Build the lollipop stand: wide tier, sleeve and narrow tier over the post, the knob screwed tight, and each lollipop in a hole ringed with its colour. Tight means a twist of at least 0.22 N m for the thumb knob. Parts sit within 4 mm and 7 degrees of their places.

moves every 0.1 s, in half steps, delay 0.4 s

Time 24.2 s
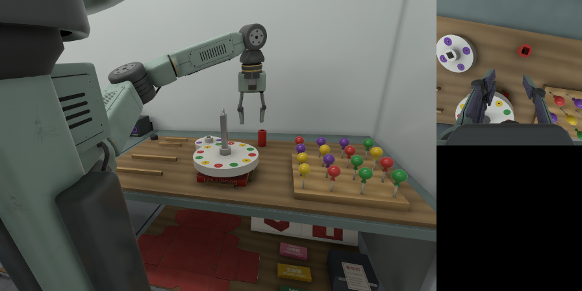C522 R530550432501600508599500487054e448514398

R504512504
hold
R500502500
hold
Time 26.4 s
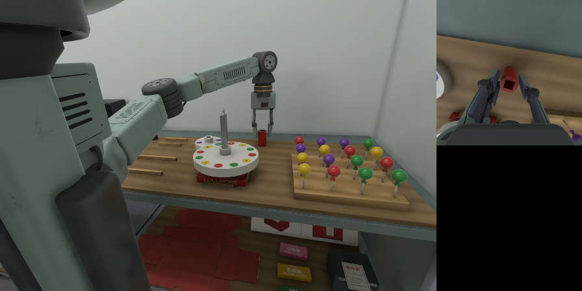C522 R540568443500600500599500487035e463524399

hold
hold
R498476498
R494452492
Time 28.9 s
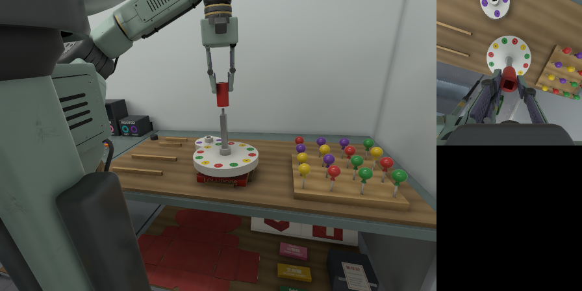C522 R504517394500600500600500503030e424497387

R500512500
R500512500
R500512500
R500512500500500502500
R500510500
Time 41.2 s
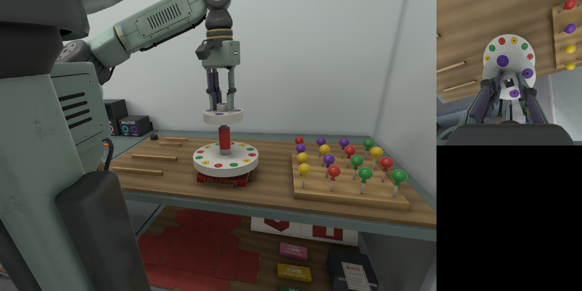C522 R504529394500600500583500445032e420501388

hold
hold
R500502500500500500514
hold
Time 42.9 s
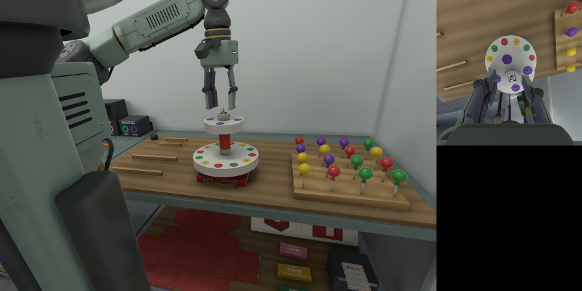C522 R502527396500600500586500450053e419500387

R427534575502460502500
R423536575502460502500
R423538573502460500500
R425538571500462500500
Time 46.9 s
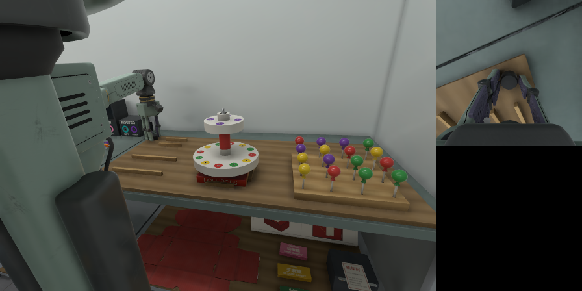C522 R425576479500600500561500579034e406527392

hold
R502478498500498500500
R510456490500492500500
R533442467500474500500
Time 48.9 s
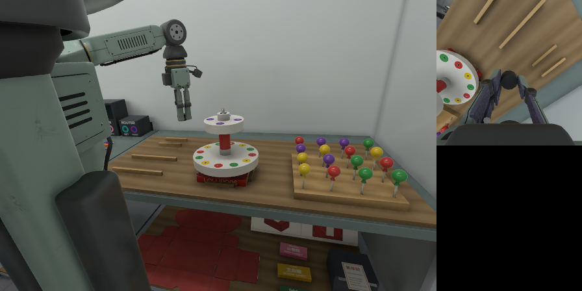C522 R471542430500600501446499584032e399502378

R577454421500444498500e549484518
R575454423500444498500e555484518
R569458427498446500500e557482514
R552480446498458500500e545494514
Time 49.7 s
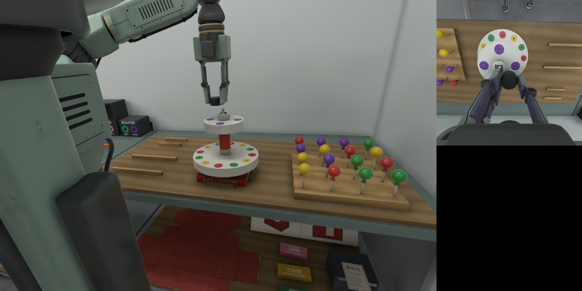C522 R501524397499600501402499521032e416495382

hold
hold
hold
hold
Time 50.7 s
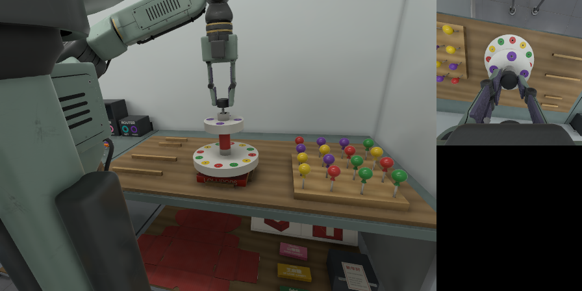C522 R504526394500600500401500513032e420496385

R500510500
R500508500
hold
hold
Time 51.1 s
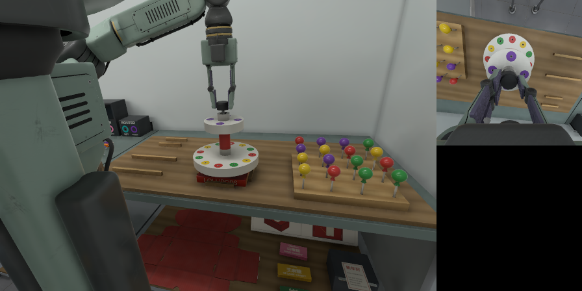C522 R504528394500600501401499513032e419497385

R500502500500546500500
R500502500500594500500
R500502500500618500500e513546530
R500502500500620500500e509530518
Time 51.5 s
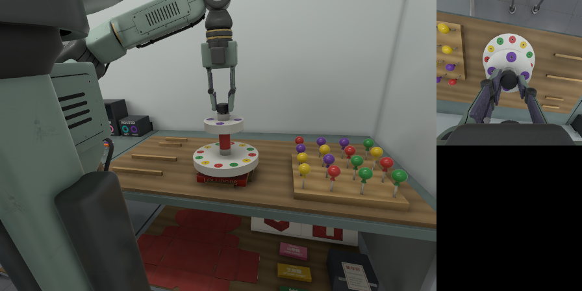C522 R504529394500600501401500513032e419498385

R498502500500620500500e502510506
R498502500500620500500e498500500
R498502500500622502500e500502502
R498502500500620502500e502502502
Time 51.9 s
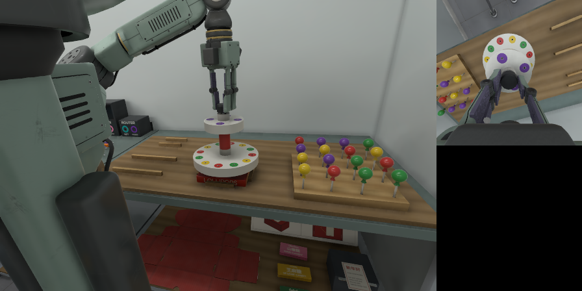C522 R504529394500600501427499568032e421504390

R498502500500620502500e498498498
R498502500500620502500e500500500
R498502502500620502500e502504502
R498502502500620502500e500500500
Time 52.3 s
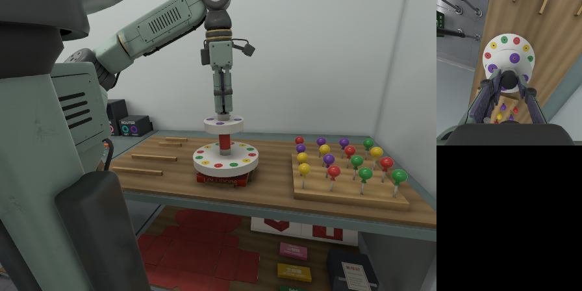C522 R504529394500600501504499600032e421505390

R498502502500622502500e496492494
R498502502500622502500e500496498
R498502502500620502500e500502500
R498502502500620502500e500496498
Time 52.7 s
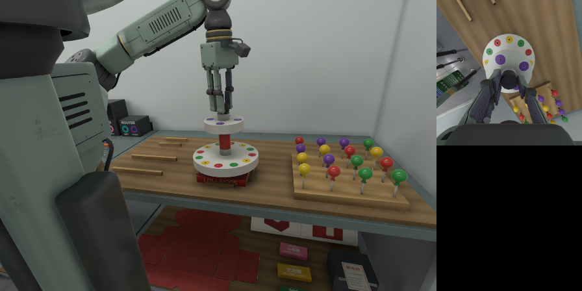C522 R504529394501600500577499563032e422505391

R498502502502620502500e500496498
R498502502502620502500e502504504
R498502502502620502500e506512508
R498502502502612502500e506512508
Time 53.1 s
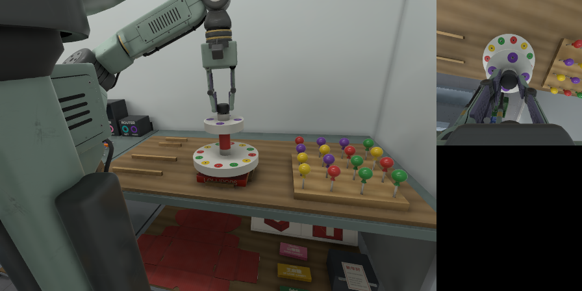C522 R504529394501600500598499482032e421505390

R500502502502574502500
R500502502502530502510
hold
hold
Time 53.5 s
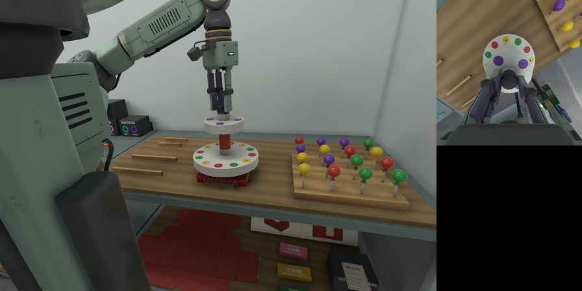C522 R504529394501600500552499414032e422506391

hold
R500500500500492500500
R500500500500454500500e487472482
R500500500500410500500
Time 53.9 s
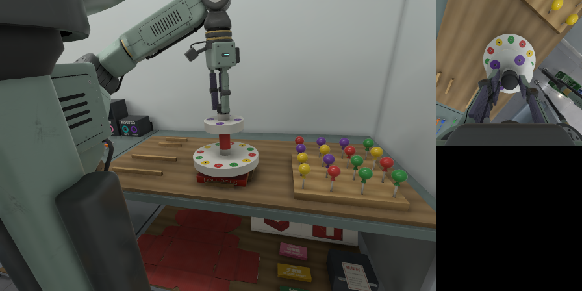C522 R504529394500600500531500405040e423508392

R500498500500386500500
R500498500500384498500
R500500502500384498500e489472478
R500500500500384500500e498496496
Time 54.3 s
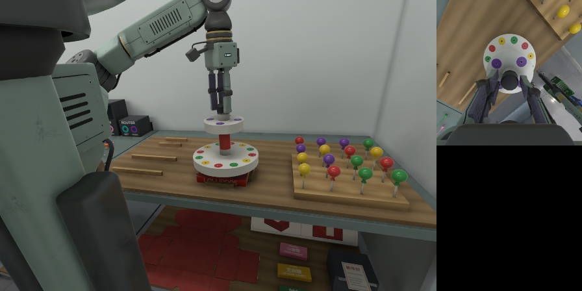C522 R504529394500600500550500414042e422506391

R500500500500382500500e500506504
R500500500500382500500e498502500
R500500500500382498500e498498498
R500500500500380498500e498502502
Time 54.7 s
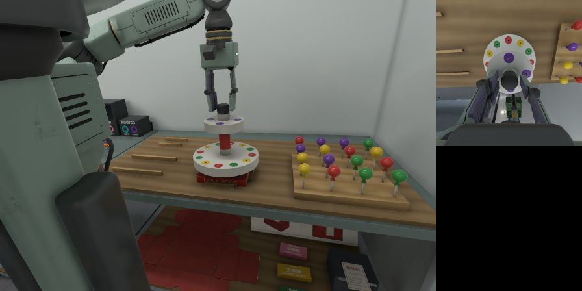C522 R504529394500600500598500479042e418496384

R500500500500384500500e500504504
R500500500500382500500e500500500
R500500500500382500500e500498498
R500500500500382500500e500502502
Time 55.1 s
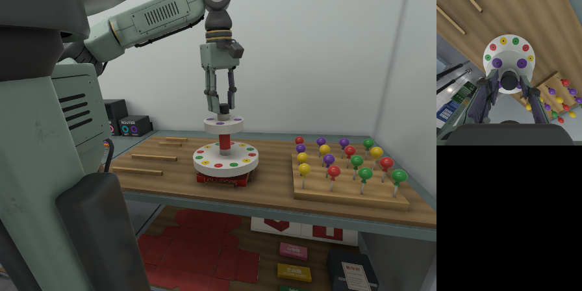C522 R504529394500600500581500559042e418497384

R500500500500382500500e500506504
R500500500500382500500e500502500
R500500500500384500500e498498496
R500500500500380500500e498494496
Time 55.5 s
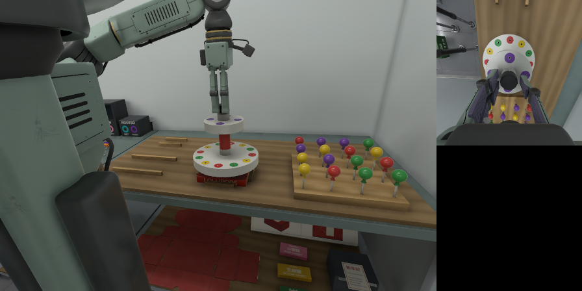C522 R504529394500600500512500599042e418497385

R500500500500382500500e498494496
R500500500500382500500e498496496
R500500500502384500500e500502500
R500500500502382500500e500504504
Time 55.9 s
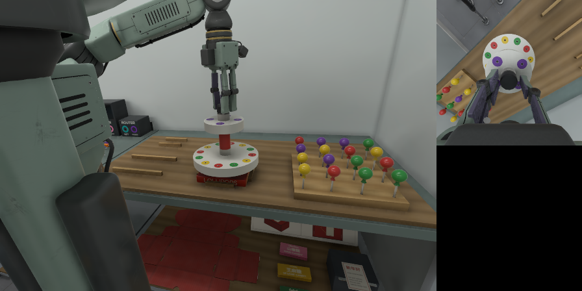C522 R504529394500600500434500575042e419497385

R500500500500384498500e500500500
R500500500500384498500e498498498
R500500500500384500500e500502502
R500500500500388500500e500490494
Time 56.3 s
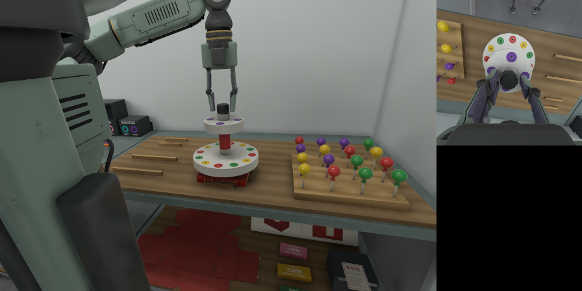C522 R504529394500600501400500501042e419496384

R500500500500428500500
R500500500500470500500
hold
hold
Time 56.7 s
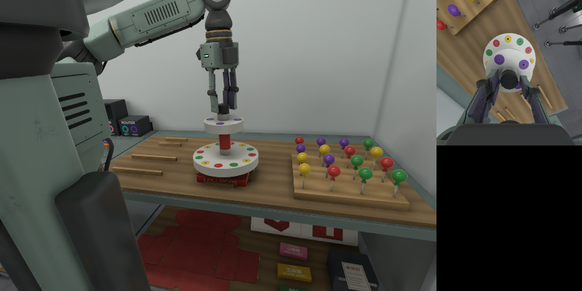C522 R504529394500600501431500428042e418496384

R500500500500500500484
hold
hold
hold
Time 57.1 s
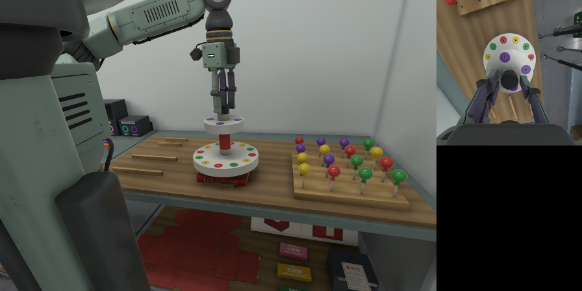C522 R504529394500600501449500414042e418494383

hold
hold
R500500502500508500500
R500500502500548500500
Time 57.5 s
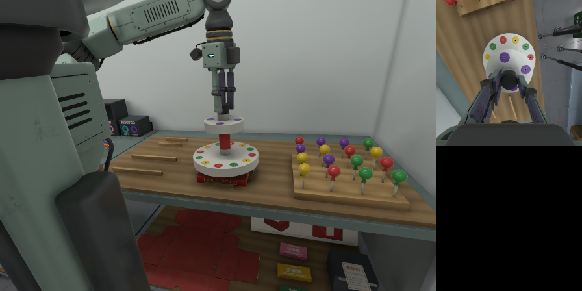C522 R504529394499600501449500414032e418494383

R500500502500590500500
R500500502500612500500e516558539
R500500500500618500500
R500500500500620500500e511530520
R500500500500618500500e500502502
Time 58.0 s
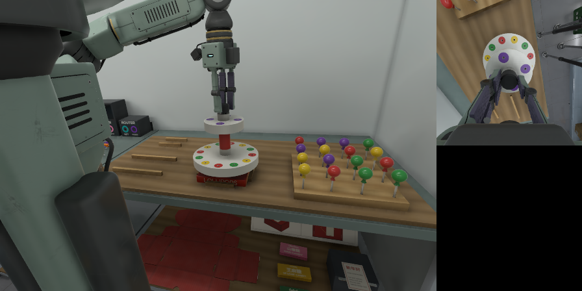C522 R504529394499600500439500421032e418496384

R500500500500616500500e500500500
R500500500500618502500e502504502
R500500500500616502500e500496498
R498500500500618502500e496492496
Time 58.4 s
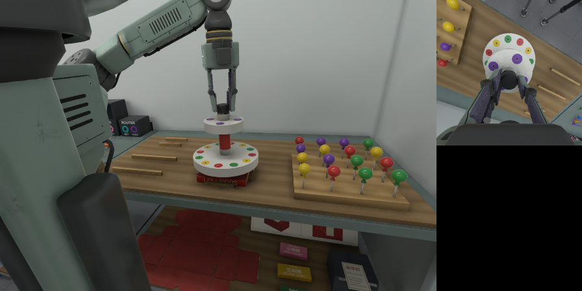C522 R504529394500600501400500490032e422505390

R498500500500618502500e500502502
R498500500500618502500e500504502
R498500500500618502500e500498498
R498500500500618502500e498498498
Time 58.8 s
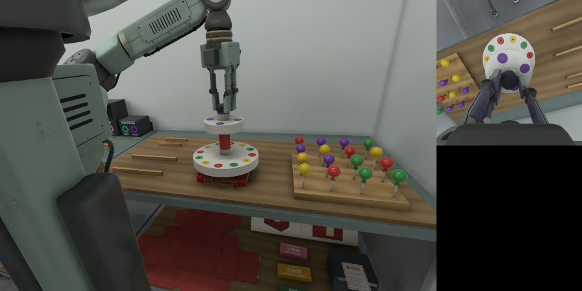C522 R504529394500600501425500567032e421505390

R498500500500618502500e500500500
R498500502500618502500e500500500
R498500502500618502500e500500500
R498500502500616502500e500500500
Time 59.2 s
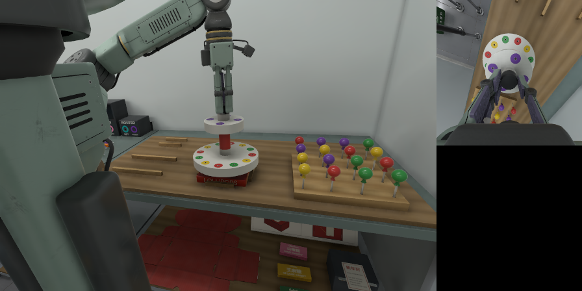C522 R504529394500600501500499600032e421505390

R498500502500618502500e498496498
R498500502500618502500e500502502
R498500502502618502500e502504502
R498500502502618502500e500498498
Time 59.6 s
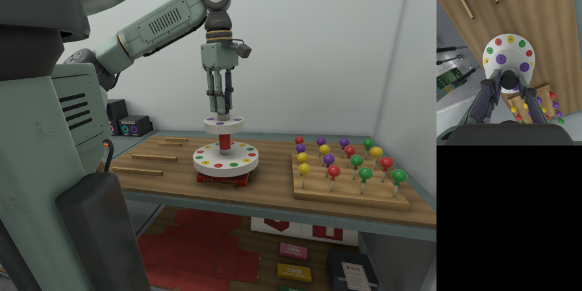C522 R504529394500600500574500567032e421505390

R498500502500618502500e498490494
R498500504500616502500e502500502
R498500504502618502500e504508506
R500500502502608500500e506512508
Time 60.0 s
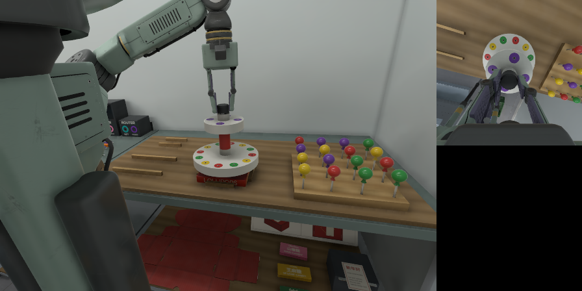C522 R504529394500600500600500490032e421506391

R500500502502570500500
R500500502502528502510
hold
hold
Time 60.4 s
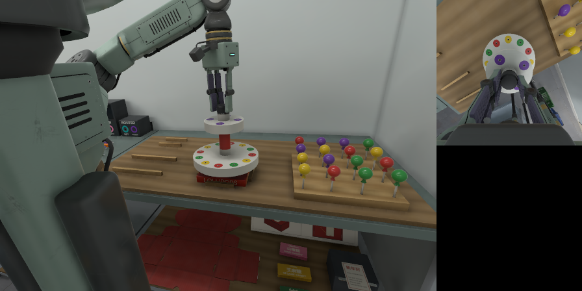C522 R504529394500600500559500419032e422506391

hold
hold
hold
hold
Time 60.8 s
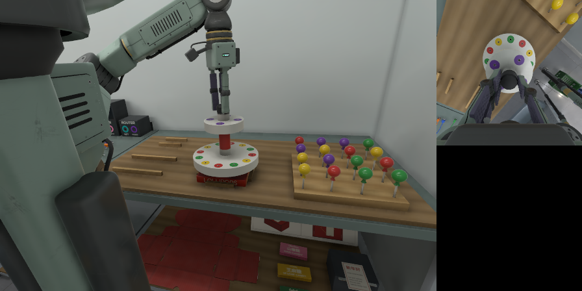C522 R504529394500600500531500405032e423508392

hold
R500500500500492500500
R500500500500454498500
R500500500500410498500e481456471
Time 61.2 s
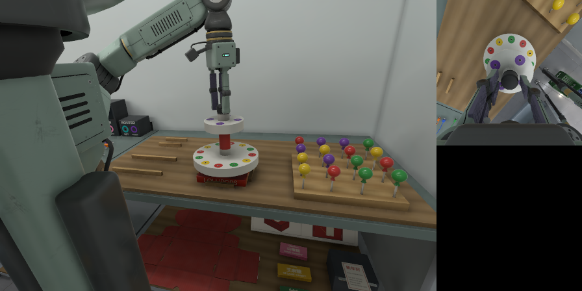C522 R504529394499600500531500405042e423508392

R500500500500386500500
R500500500500382500500
R500500500500382498500e489472480
R500500500500384498500e496498498
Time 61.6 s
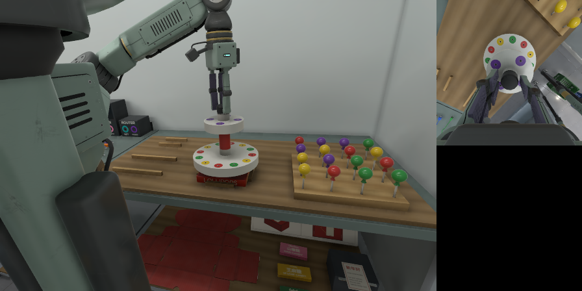C522 R504529394500600500542500409042e422506391

R500500502500384498500e500508504
R500500502500382500500e500502500
R500498500500384500500e500498498
R500500498500384500500e500502502
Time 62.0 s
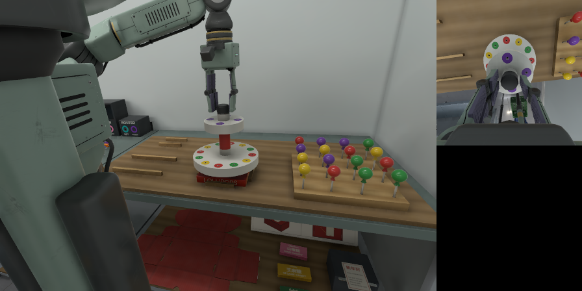C522 R504529394500600501595501470042e418496384

R500502500500384498500e500506504
R500500500500382498500e498502500
R500500500500382500500e498496498
R500500500500384500500e500494496
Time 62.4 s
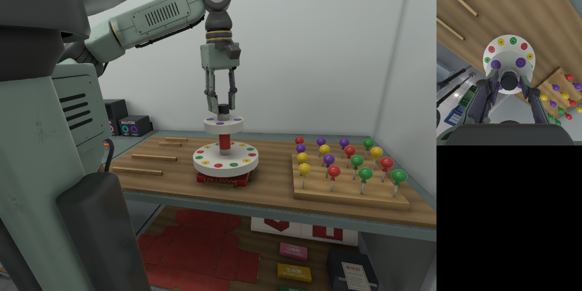C522 R504529394500600500587500550042e419497385

R500500500500384500500e500494496
R500500500500384500500e498496496
R500498500500382500500e500502502
R500500500500384500500e500504504
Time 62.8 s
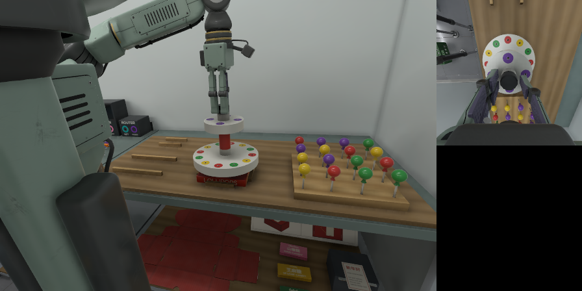C522 R504529394500600500520499598042e418497385

R500500500500382498500e500500500
R500500500500380500500e498498498
R500500500500384500500e500504502
R500500500500384500500e502504504
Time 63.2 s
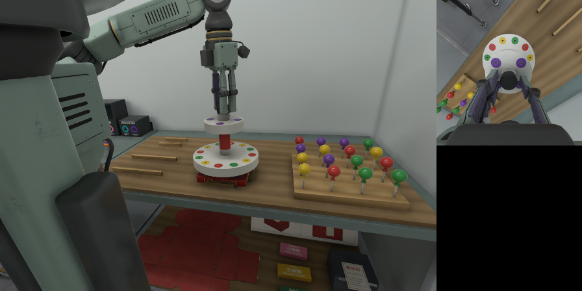C522 R504529394500600501442499581042e418496384

R500500500500384500500e500500500
R500500500500384500500e500498498
R500500500500382500500e500502502
R500500500500390500500e498492494
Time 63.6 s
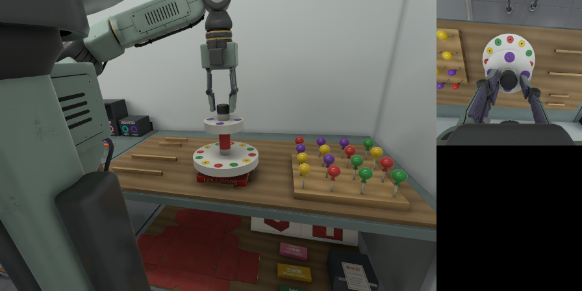C522 R504529394500600500401500511042e418496384

R500500500500428500500
hold
hold
R500500500500500500500
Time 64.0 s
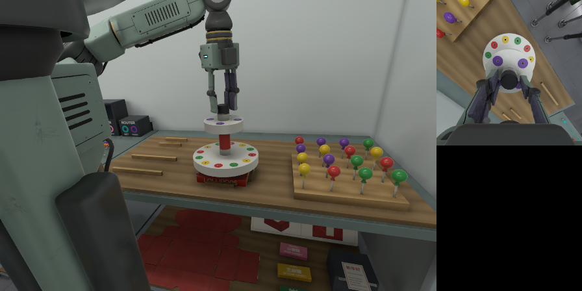C522 R504529394500600500425500434042e419497385

hold
hold
R500500500500500500484
hold
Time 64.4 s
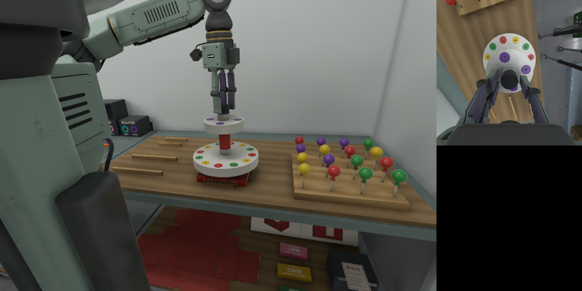C522 R504529394500600500449500414042e418495383

hold
hold
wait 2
R500500500500508500494
R500500500500546500500
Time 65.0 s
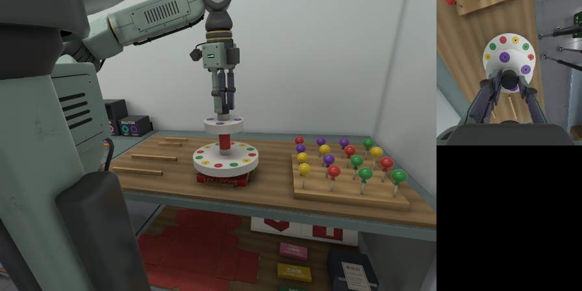C522 R504529394500600500449500414032e418495383

R500500500500590500500
R500500500500612500500e518556539
R500500500500616500500
R500500500500618500500e511530520
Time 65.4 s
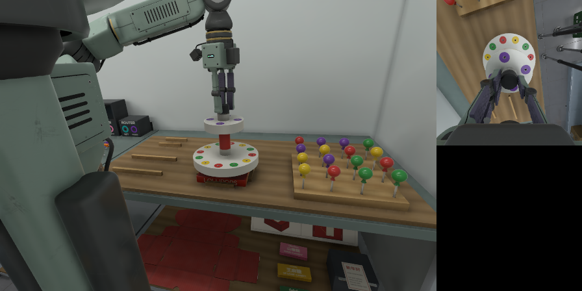C522 R504529394500600500448500415032e418495383

R500500500500618500500e500500500
R500500500500616500500e496490494
R500500500500618502500e500504502
R498500500500618502500e498502500
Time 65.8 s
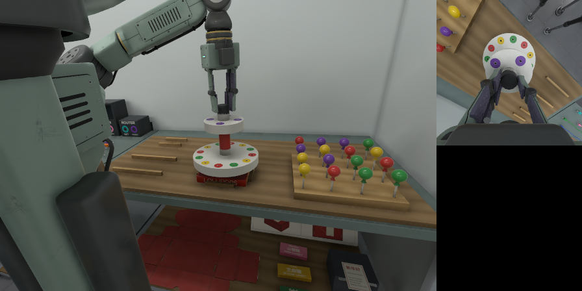C522 R504529394500600501405500469032e421505390

R498500500500618502500e498498498
R498500500500616502500e498498498
R498500500500616502500e500500500
R498500500500618502500e500500500
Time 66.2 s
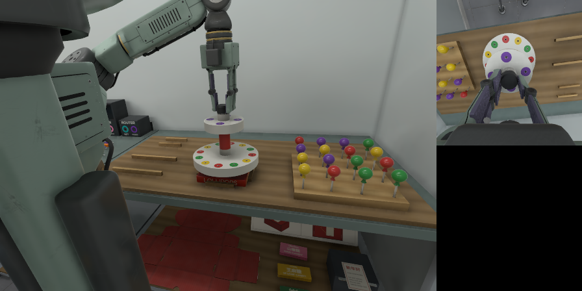C522 R504529394500600501413500550032e421505390

R498502500500618502500e500500500
R498502500500616502500e500500500
R496502502500620502500e498494496
R496502502500618502500e500500500
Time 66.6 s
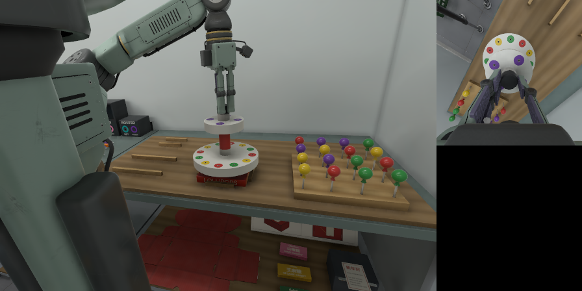C522 R504529394501600501479500598032e421505390

R498502502502616502500e502504502
R498502502502616502500e500498500
R498502502502618502500e496494496
R498502504500618500500e500500500
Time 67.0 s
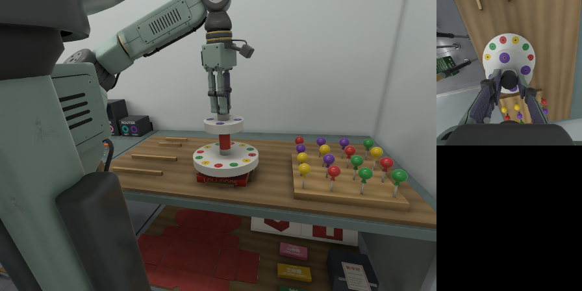C522 R504530394501600500559500581032e421505390

R498502504500616502500e500502500
R498502504500616502500e500496498
R498502504502618502500e502506504
R500502504502618500500e504510506
